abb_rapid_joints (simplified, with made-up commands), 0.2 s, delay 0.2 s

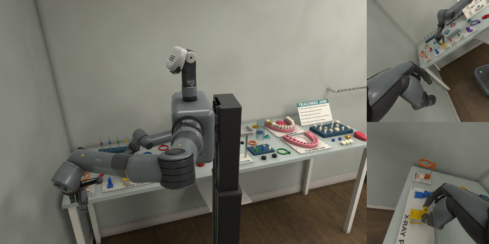R joints -19 39 -24 133 11 -61 53, 417 -191 918, -2 30 -95, 99 -13 -6, 5, tips 16 32 123, 25 61 124, 6 45 64, -13 42 57. L joints 25 102 -27 120 128 -55 -49, 466 300 1107, -1 0 -100, -34 94 1, 16, tips 17 -23 124, 25 -68 124, 6 -43 75, -13 -40 67. Torso joints 767. Base. Camera 111 1087 1754, -2 -92 -40, -100 5 -4
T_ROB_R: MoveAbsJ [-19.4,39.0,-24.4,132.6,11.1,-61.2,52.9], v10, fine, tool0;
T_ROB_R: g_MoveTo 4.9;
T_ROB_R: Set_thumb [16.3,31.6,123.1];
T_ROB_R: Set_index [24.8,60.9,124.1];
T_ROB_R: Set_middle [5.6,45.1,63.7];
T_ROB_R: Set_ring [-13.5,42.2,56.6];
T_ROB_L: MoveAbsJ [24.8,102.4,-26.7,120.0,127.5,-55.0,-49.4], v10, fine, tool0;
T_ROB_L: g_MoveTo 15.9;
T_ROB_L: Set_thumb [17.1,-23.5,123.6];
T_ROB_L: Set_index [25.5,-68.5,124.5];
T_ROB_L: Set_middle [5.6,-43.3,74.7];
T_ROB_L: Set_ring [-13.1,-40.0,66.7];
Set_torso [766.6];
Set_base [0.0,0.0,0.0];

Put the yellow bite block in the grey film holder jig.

T_ROB_R: MoveAbsJ [-19.1,39.2,-24.2,128.7,13.3,-58.1,51.3], v80, fine, tool0;
T_ROB_R: g_MoveTo 0.0;
T_ROB_R: Set_thumb [18.6,40.9,120.8];
T_ROB_R: Set_index [23.9,53.3,122.0];
T_ROB_R: Set_middle [5.6,45.1,63.6];
T_ROB_R: Set_ring [-13.3,41.5,57.0];
T_ROB_L: MoveAbsJ [24.8,102.4,-26.7,120.0,127.6,-54.9,-49.5], v10, fine, tool0;
T_ROB_L: g_MoveTo 16.1;
T_ROB_L: Set_thumb [16.8,-22.8,123.6];
T_ROB_L: Set_index [25.8,-68.0,124.5];
T_ROB_L: Set_middle [5.6,-43.5,74.0];
T_ROB_L: Set_ring [-13.2,-40.0,66.1];
